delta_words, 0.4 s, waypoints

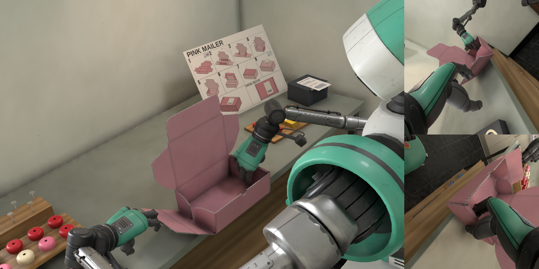R 70 775 1074, -13 89 44, -62 27 -73, 5, tips 15 35 124, 23 56 124, 7 53 125, -10 43 56, -22 42 51. L -213 733 791, 1 85 53, -70 39 -60, 64, tips 15 -7 124, 24 -86 125, 6 -86 125, -10 -40 66, -22 -39 60. Base. Camera 808, -5 50 86, 100 9 0

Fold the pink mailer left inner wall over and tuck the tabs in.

R right 1 down 3 tipaway 0 close 5t498523491i500497499m499492497r500500500l500500500 L right 36 up 25 away 36 tipaway 4 cw 2 tipright 4 open 1t500500500i500499500m500500500r500500500l500500499 B501500500
